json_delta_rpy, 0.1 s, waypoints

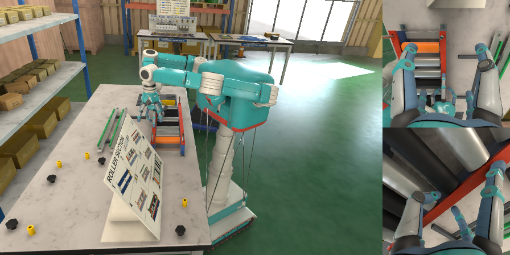R 421 -168 917, 0 1 -100, 87 -49 0, 32, tips 0 -23 123, 93 0 112, 0 23 123, -95 0 110. L 514 -25 1034, -1 0 -100, 96 27 -1, 126, tips 0 73 123, 73 0 123, 0 -73 123, -73 0 123. Base. Camera 976 961 1586, -51 -70 -49, -83 56 6

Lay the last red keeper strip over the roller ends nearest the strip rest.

{"right": {"position": {"x": 0.0, "y": -0.2, "z": 2.6}, "rotation": {"roll": 0.1, "pitch": -0.1, "yaw": 0.0}, "grip": 0.26, "thumb": {"thumb_x": 0.0, "thumb_y": 0.1, "thumb_z": 0.0}, "index": {"index_x": 2.3, "index_y": 0.0, "index_z": -2.3}, "middle": {"middle_x": 0.0, "middle_y": 0.7, "middle_z": -0.4}, "ring": {"ring_x": -2.0, "ring_y": 0.0, "ring_z": -2.0}}, "left": {"position": {"x": -0.5, "y": 2.7, "z": 0.5}, "rotation": {"roll": 0.3, "pitch": -0.5, "yaw": -0.2}, "thumb": {"thumb_x": 0.0, "thumb_y": -4.0, "thumb_z": 0.0}, "index": {"index_x": -4.0, "index_y": 0.0, "index_z": 0.0}, "middle": {"middle_x": 0.0, "middle_y": 4.0, "middle_z": 0.0}, "ring": {"ring_x": 4.0, "ring_y": 0.0, "ring_z": 0.0}}, "base": {"forward": -0.8, "left": 0.0, "turn_left": 0.0}}
